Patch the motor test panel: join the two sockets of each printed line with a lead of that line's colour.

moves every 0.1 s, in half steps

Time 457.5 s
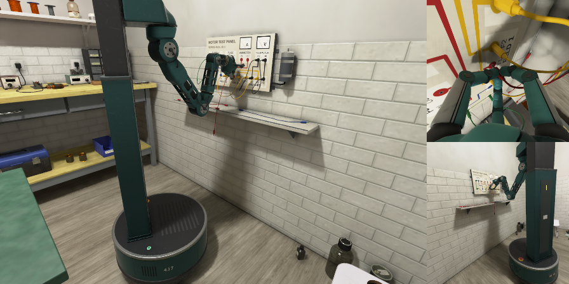C522 R526529609526560576426563476006t500493649i511506652m488507652e479566542

hold
hold
hold
hold
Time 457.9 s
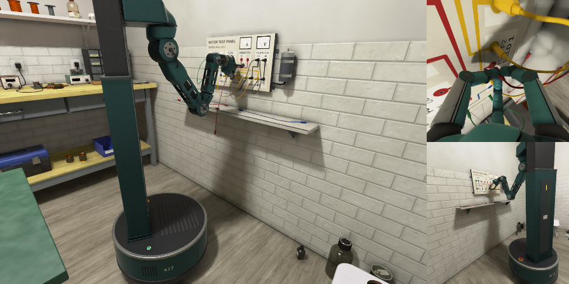C522 R526529609526560576426563476006t500493649i511506652m488507652e479566542

hold
R502500501
R506502506502502497500
R510502511506504494500
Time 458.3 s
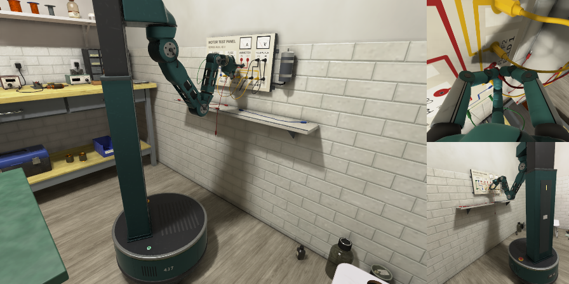C522 R526529609526560576426563476005t500493649i511506652m488507652e478566542

R507504512
R506502509
hold
hold
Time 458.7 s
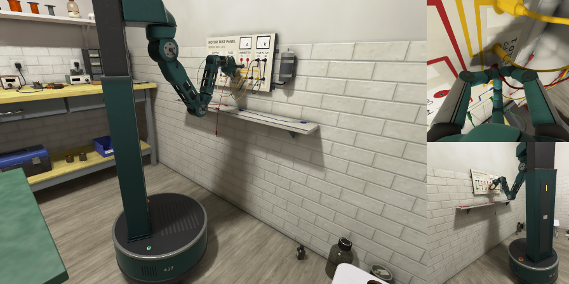C522 R527529610529557577427565479005t500493649i511506652m488507652e477567542

hold
hold
hold
R502502501
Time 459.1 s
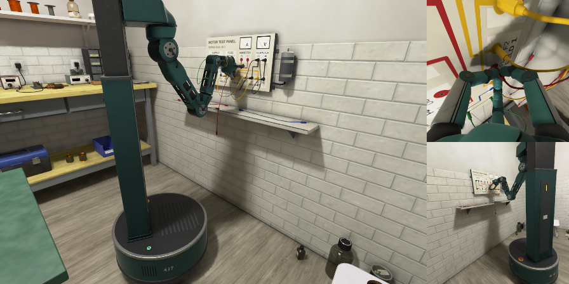C522 R527529610529557577427565479005t500493649i511506652m488507652e477567542

R500500500t500498500i493496496m507496496
Rt500493502i499500499m501499499
R501498498t500490503i504502500m497502500
R501496498501502498500i504502501m496502501
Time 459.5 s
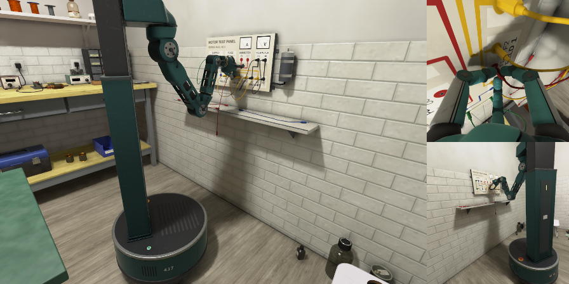C522 R527529610529557577427565479012t500487651i513507652m487507652e477567542

R499496494502502497500i503502501
R489502491503502495500t500498501i503501501
R483508486505504496500
R484510492505504496500
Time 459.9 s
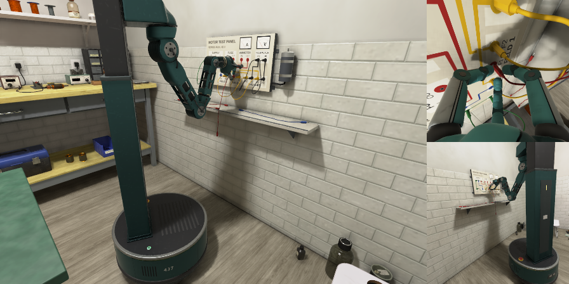C522 R526529608532554578429568482019t500482653i516509653m485509652e474569540

R491510499505504496500i499500500
R496508502
hold
hold
